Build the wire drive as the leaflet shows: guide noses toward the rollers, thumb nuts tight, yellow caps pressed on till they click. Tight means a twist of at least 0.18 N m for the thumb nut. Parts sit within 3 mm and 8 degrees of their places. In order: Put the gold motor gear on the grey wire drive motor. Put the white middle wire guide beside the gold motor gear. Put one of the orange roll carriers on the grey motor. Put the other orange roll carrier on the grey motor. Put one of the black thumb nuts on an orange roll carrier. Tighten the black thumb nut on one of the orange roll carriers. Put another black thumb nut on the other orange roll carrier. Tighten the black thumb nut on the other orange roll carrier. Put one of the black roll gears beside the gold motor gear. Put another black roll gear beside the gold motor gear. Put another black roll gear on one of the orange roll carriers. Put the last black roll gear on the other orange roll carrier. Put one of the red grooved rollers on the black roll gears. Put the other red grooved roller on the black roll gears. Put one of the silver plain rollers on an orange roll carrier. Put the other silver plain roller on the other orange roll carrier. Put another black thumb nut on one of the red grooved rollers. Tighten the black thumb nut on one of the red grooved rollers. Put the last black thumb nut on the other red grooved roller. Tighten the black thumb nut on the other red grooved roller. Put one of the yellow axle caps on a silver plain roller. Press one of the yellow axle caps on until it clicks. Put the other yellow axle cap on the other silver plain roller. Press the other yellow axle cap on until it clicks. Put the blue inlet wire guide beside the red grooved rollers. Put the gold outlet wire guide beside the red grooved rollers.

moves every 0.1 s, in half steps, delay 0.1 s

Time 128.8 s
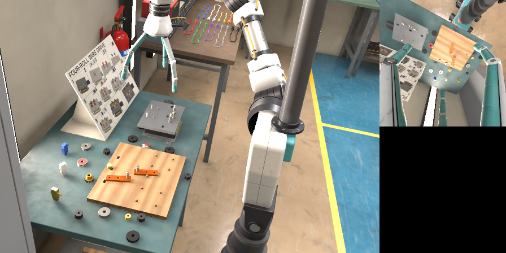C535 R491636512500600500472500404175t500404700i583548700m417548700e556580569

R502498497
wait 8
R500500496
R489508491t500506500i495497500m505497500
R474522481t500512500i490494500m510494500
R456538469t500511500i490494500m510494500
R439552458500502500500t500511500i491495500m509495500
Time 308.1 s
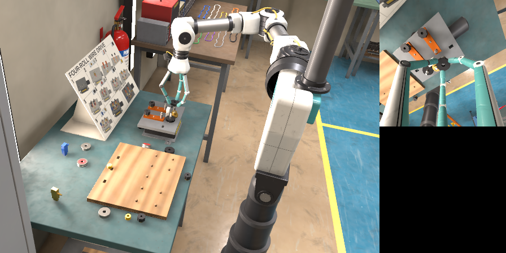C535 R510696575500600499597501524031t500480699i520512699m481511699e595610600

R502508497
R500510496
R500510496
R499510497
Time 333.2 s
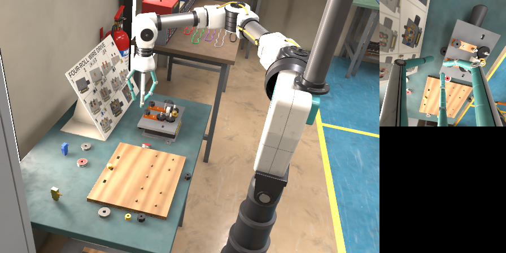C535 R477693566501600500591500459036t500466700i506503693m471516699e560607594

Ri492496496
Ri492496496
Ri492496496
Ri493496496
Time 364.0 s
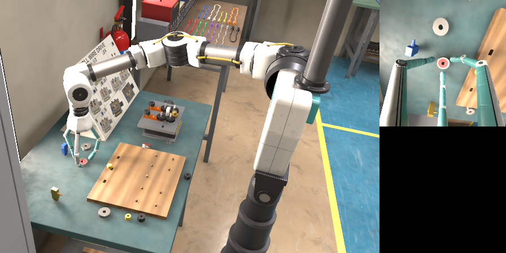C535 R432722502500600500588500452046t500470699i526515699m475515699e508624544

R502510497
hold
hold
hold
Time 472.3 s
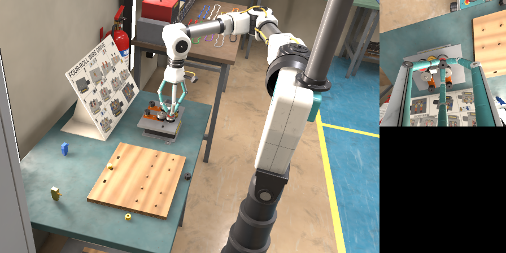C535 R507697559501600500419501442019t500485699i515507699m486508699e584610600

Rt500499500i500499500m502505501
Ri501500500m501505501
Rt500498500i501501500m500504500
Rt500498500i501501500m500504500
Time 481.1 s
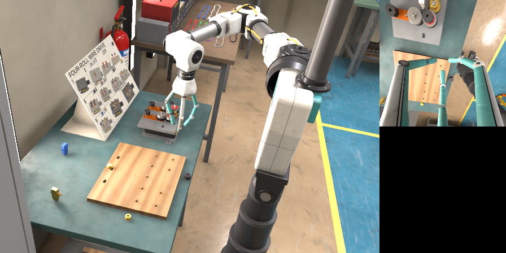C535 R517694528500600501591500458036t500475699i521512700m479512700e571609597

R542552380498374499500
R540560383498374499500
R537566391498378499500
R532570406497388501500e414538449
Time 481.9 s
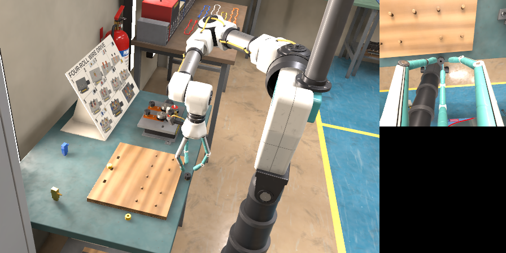C535 R528715496500600500567500574036t500475699i521512700m479512700e537620581

hold
R501504498500498500500
hold
hold
R502506497
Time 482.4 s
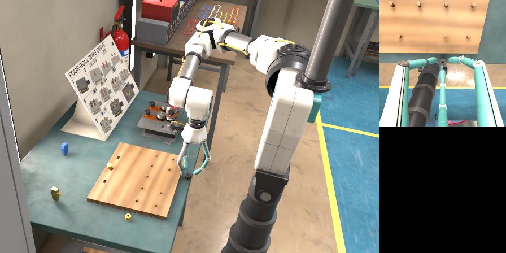C535 R528717496500600500565500576036t500475699i521512700m479512700e537621580

R500514496
R500522496
R499526497
R501522498
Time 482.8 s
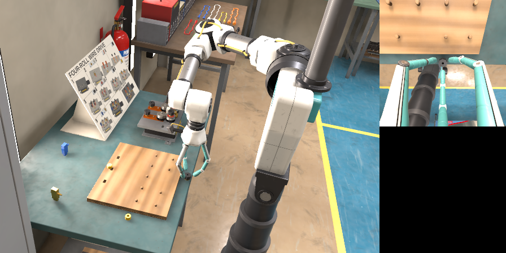C535 R528720495500600500565500576036t500475699i521512700m479512700e536623580

R502518497
hold
hold
hold
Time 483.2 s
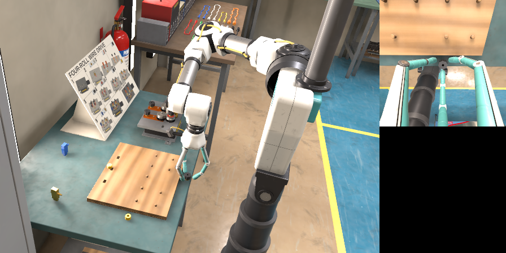C535 R528723495500600500565500576036t500475699i521512700m479512700e536624580

hold
Rt500505500i495497500m504497500
hold
Rt500505500i495497500m505497500
Rt500505500i495497500m505498500
Rt500505500i495497500m505498500
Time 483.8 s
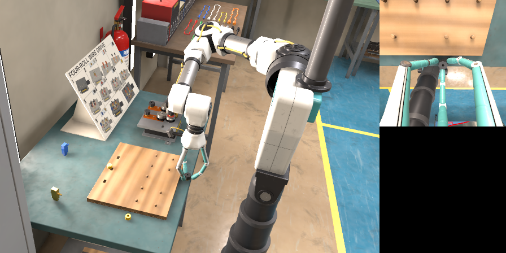C535 R528723495500600500565500576026t500481699i516509700m483509700e536625579

Rt500505500i499500499m501500500
Rt500504498i493496497m506497497
Rt500508497i487492495m512493495
Rt500511496i482489493m517489493
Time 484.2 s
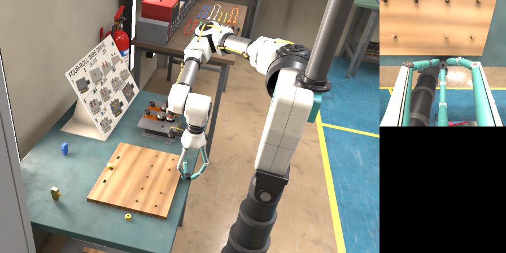C535 R528723495500600500565500576021t500484700i515509700m485509700e536624579

Rt500511496i482490493m516491494
hold
hold
R501480503500496500500
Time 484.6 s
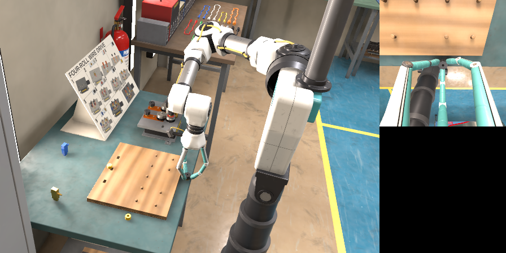C535 R528723495500600500565500576019t500485699i514508700m486508699e536625579

R498460511500490500500
R493438533500468500500
R487426556500442500500e563424550
R483422582500420500500
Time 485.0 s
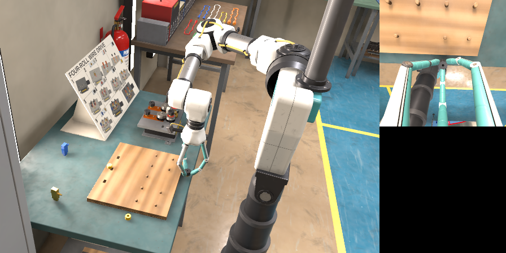C535 R527718497500600500560500580019t500485699i514508700m486508699e539621582

R479424598500408500500
R479428610500404500500
R477434616500400500500
R475440620502400501500m516493494
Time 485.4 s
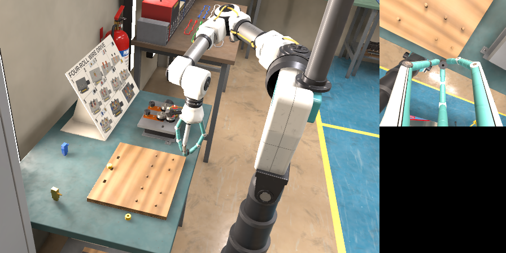C535 R524706513500600500517501599019t500485698i514508700m486508699e555609592

R474444621503400499500
R473448623502400501500e620488525
R473452626503398499500e607492519
R473458626500398500500e597500513
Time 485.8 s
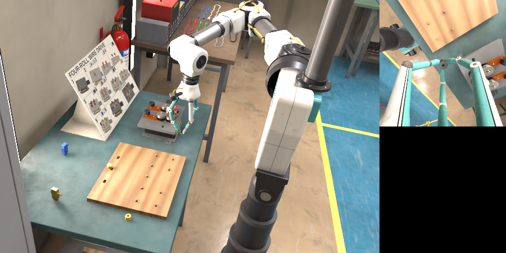C535 R520697533500600500462500592019t500485698i515508700m486508699e576605598

R474462628500398500500e584502507
R474470628502400501500
R474476628502402501500
R477490616502408501500
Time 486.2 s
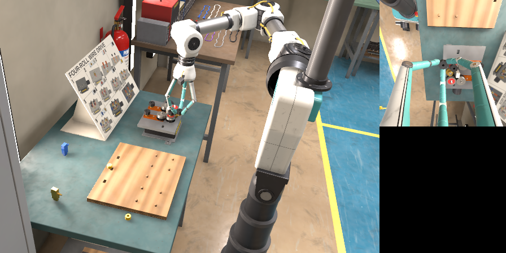C535 R515690554500600499418500557019t500485698i515508700m486508699e590604600

R480504601503420499500
R485520574503442499500
R490526548503466499500
R495522523502484501500
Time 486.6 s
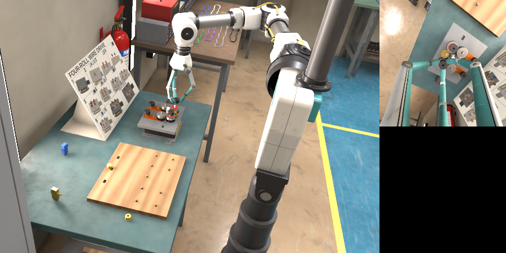C535 R511691573500600499401500512019t500485698i515508700m486508699e595606600

hold
hold
R502498497
hold
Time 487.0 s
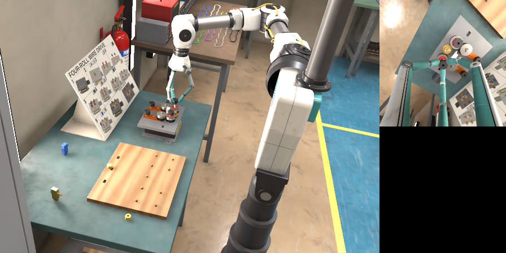C535 R511694576500600500400500507019t500485698i515508700m486508699e595607600

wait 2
R502498497
R503500495t500510497i482491493
R503504495
R502508497
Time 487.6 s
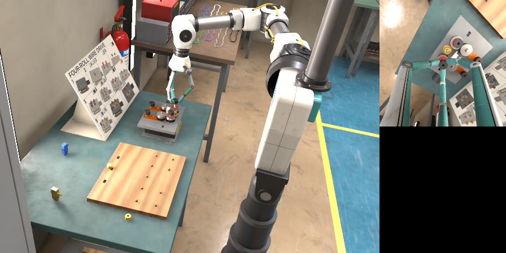C535 R511694575500600500400500507019t500485698i515508700m486508699e595607600

R501512498
R501512498
R502512497
R502508497
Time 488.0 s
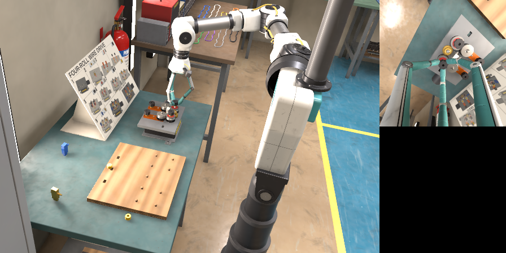C535 R511696575500600500400500507019t500485698i514508700m486508699e595607600

R502504497
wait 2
R500500496t500513496i478488491m521491492
R500500496501506498500i477488490
R500500496501546498500i476488490m522490492
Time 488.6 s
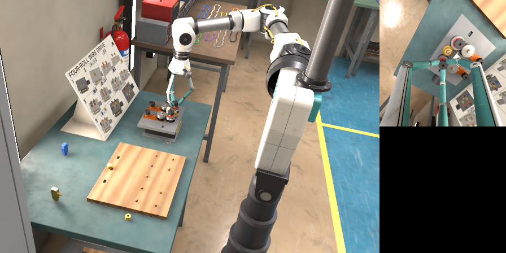C535 R511697576500600500400500507019t500485698i514508699m486508699e595607600

R500500496501590498500t500514496i477488491
R500500496500626500500e500498500
R500500496500640500500
R500500496500646500500
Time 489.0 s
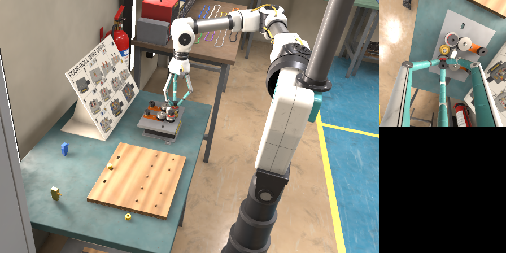C535 R511697575500600500415500553019t500485699i514508699m486508699e594607600

R499502497500646500500
R499500497500648500500
R499500497500648500500
R499500497500648500500
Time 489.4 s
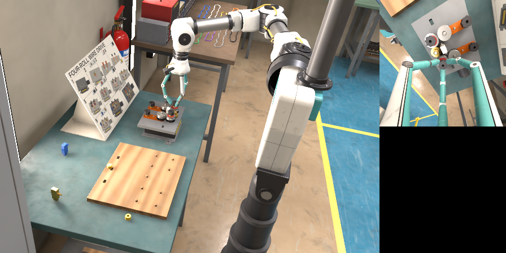C535 R511697575500600500471500596019t500485699i514508699m486508699e594607600

R501502498500646500500
R501502498500646500500
R501500498500646500500
R501500498500648500500
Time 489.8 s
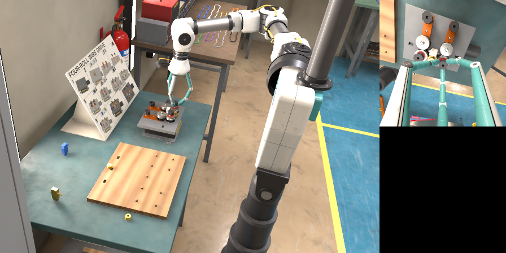C535 R511697575500600499551500586019t500485699i514508699m487508699e594608600

R501502498500648500500
R501502498500648500500
R504502498500648500500
R504502498500648500500
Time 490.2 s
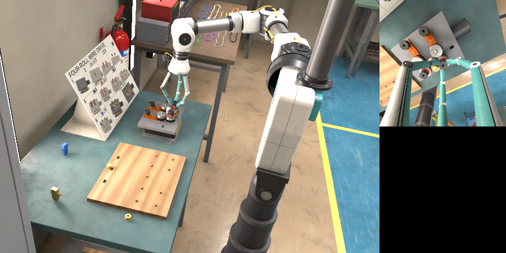C535 R510697575499600499599501511019t500485699i514508699m487508699e595609600

R504500498498648499500
R504502498498646499500
R504502498498646499500
R504502498500646500500
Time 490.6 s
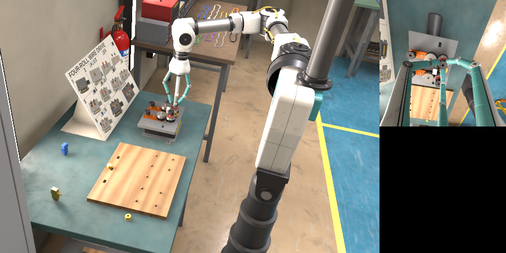C535 R510697575499600499582500442019t500485699i515508699m487508699e595610600

R502502497500648500500i476490490m521490492
R502502497500648500500
R503502495498648499500
R503502495498648499500
